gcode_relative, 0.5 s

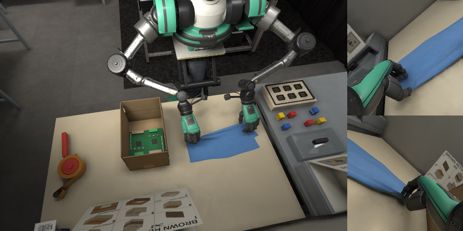R 520 -139 835, 28 3 -96, 95 14 28, 0, tips 17 45 122, 22 59 125, 5 58 125, -12 53 121, -27 56 109. L 488 127 824, 5 1 -100, -99 -12 -5, 32, tips 15 -24 124, 21 -71 126, 4 -71 125, -13 -73 122, -28 -75 110. Base. Camera 886 -307 1711, -50 9 -86, 17 99 0

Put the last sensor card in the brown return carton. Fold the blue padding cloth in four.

T2 G91 G1 X0.2 Y0.0 Z-0.7 A0.0 B0.0 C0.0 S37.0
T2 M100 (thumb) 1.0 1.3 -0.3
T2 M100 (middle) 0.0 -0.9 -0.2
